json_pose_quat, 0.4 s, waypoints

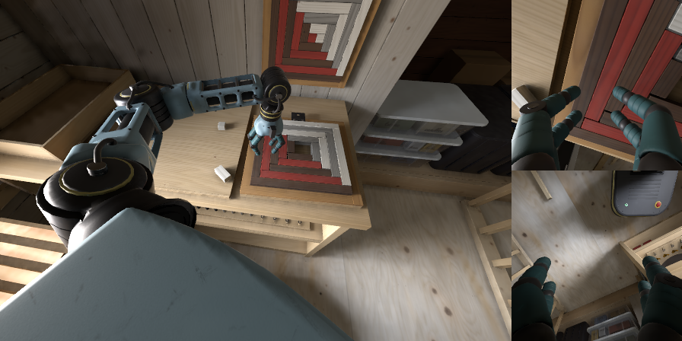R 310 -350 210, 0 0 -100, 0 100 0, 112, tips 19 -66 131, 19 66 131, -19 66 131, -19 -66 131. L 462 280 87, -5 5 -100, 77 -64 -7, 40, tips 18 28 131, 19 -28 131, -19 -28 131, -19 28 131. Base. Head 38 55. Camera 112 47 552, 45 35 -82, 61 -79 0
{"right": {"position": [0.310, -0.350, 0.210], "rotation": [0.000, 0.000, -1.000, -0.001], "gripper": 0.112, "thumb": [0.019, -0.066, 0.131], "index": [0.019, 0.066, 0.131], "middle": [-0.019, 0.066, 0.131], "ring": [-0.019, -0.066, 0.131]}, "left": {"position": [0.462, 0.280, 0.087], "rotation": [0.035, -0.905, -0.424, 0.010], "gripper": 0.040, "thumb": [0.018, 0.028, 0.131], "index": [0.019, -0.028, 0.131], "middle": [-0.019, -0.028, 0.131], "ring": [-0.019, 0.028, 0.131]}, "base": [0.000, 0.000, 0.000], "head": [0.662, 0.961]}

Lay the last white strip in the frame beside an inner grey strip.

{"right": {"rotation": [0.000, 0.000, -1.000, 0.000]}, "left": {"position": [0.317, 0.355, 0.082], "rotation": [0.002, -0.765, -0.644, 0.002], "middle": [-0.019, -0.029, 0.131], "ring": [-0.019, 0.029, 0.131]}, "base": [0.000, 0.000, 0.001], "head": [0.660, 0.960]}
